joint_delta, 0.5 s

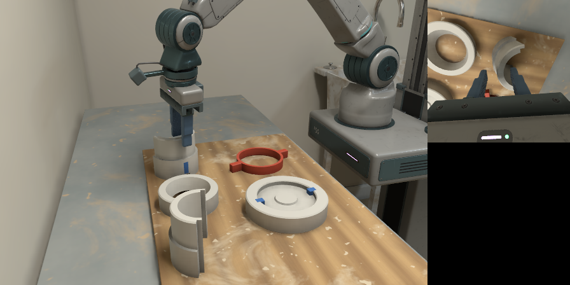R joints -10 37 14 84 -17 62 13, 613 164 114, 3 -11 -99, 28 -95 11, 42. Torso joints 504. Base. Camera 703 919 416, -19 -90 -39, -97 22 -3

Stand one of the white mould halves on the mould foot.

R500520494517494463505500
